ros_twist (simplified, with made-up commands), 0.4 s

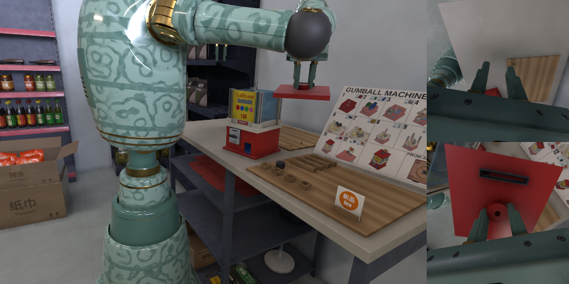R 455 -300 1098, 9 6 -99, 89 -46 5, 33. L 507 339 1187, 0 0 -100, 95 -30 0, 30. Base. Camera -174 -877 1143, 45 84 -29, 88 -47 3

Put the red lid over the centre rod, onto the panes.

right_twist: {linear: {x: -0.037, y: 0.210, z: 0.087}, angular: {x: -0.05, y: 0.19, z: -0.64}}
right_gripper: {position: 0.000}
left_twist: {linear: {x: 0.000, y: 0.000, z: 0.000}, angular: {x: 0.00, y: 0.00, z: 0.00}}
left_gripper: {position: 0.030}
cmd_vel: {linear: {x: 0.000, y: 0.000}, angular: {z: 0.000}}
